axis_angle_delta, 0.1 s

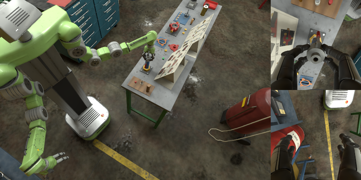R 434 -377 215, 0 0 -100, 0 100 0, 126, tips 18 -74 147, 18 74 147, -18 74 147, -18 -74 147. L 322 694 178, 0 -2 -100, -90 -43 0, 29, tips 20 22 146, 18 -23 146, -18 -22 145, -18 22 145. Base. Camera 794 -93 1261, -28 37 -88, 76 65 3

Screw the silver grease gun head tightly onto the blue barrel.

right position: 0.0 0.0 0.0; rotation: 1.00 0.00 0.02 0.1
left position: 0.0 0.0 -0.6; rotation: 0.71 -0.68 -0.20 0.1; gripper: 1.4; thumb: -0.1 -2.6 -1.2; index: 0.2 3.8 -1.9; middle: 0.2 3.6 -1.8; ring: 0.2 -3.6 -1.8
base: 0.0 0.0 0.0
